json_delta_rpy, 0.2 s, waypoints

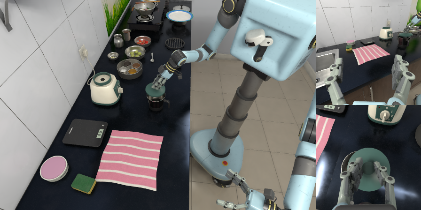R 434 -366 157, 49 -29 -82, -50 -87 1, 27. L 604 272 210, 36 -93 -7, -93 -35 -12, 104. Camera 940 308 941, -41 -52 -75, -79 62 0

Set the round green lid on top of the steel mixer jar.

{"right": {"position": {"x": 13.0, "y": 19.5, "z": -2.4}, "rotation": {"roll": 0.0, "pitch": -0.2, "yaw": 0.0}, "grip": 0.00}, "left": {"position": {"x": -0.3, "y": -0.5, "z": 0.3}, "rotation": {"roll": 0.0, "pitch": 0.0, "yaw": -0.1}}}
